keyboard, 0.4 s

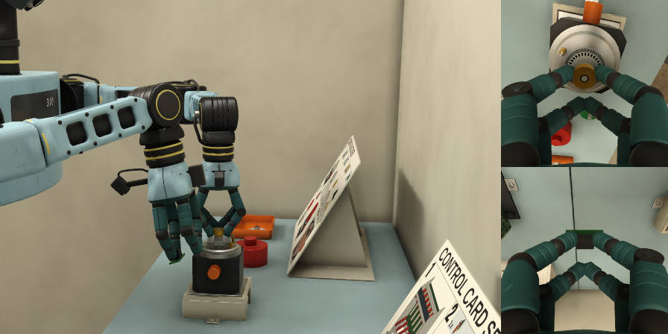R -98 313 969, 20 98 -3, 10 1 100, 12, tips 19 -13 130, 19 15 131, -19 5 130, -19 -5 130. L -59 354 1226, 0 100 0, -100 0 -7, 16, tips 19 16 130, 19 -17 130, -19 -5 127, -19 6 127. Base. Camera 513, 0 19 98, 100 -1 0

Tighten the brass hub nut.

R> x12 L> d1 e4 x15
